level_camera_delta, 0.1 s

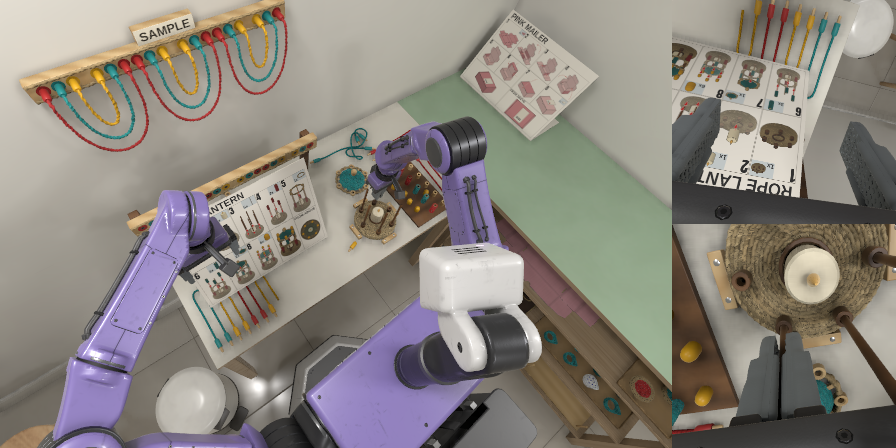R 228 1005 617, 0 100 1, -82 1 -58, 6. L -194 729 263, 0 100 0, -78 0 -63, 94. Base. Camera 1096, 8 89 44, 100 -9 0

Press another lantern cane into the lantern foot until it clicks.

R500510500499500500494 L500501505500500500500 B500500500
